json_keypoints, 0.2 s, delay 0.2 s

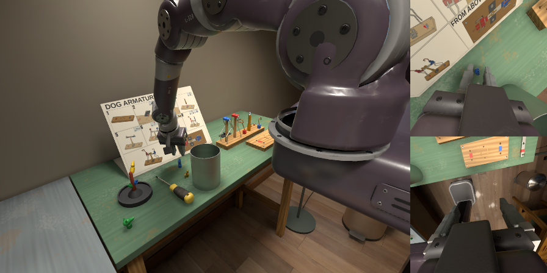R 331 -324 350, 0 0 -100, 0 -100 0, 94. L 583 71 72, 26 -35 -90, -80 -60 0, 26. Base. Camera -14 450 466, 68 -59 -43, -67 -74 -4
{"right": {"points": [331.2, -323.1, 469.7, 331.2, -266.5, 349.5, 331.2, -380.5, 349.9]}, "left": {"points": [552.2, 112.3, 180.2, 564.8, 56.9, 72.0, 601.7, 84.5, 72.0]}, "base": [0.0, 0.0, 0.000]}

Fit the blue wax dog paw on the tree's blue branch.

{"right": {"points": [331.1, -322.9, 469.8, 331.1, -266.3, 349.6, 331.1, -380.3, 350.0]}, "left": {"points": [549.2, 112.2, 147.0, 563.5, 57.2, 38.8, 599.8, 85.7, 38.9]}, "base": [-0.1, -0.1, 0.000]}
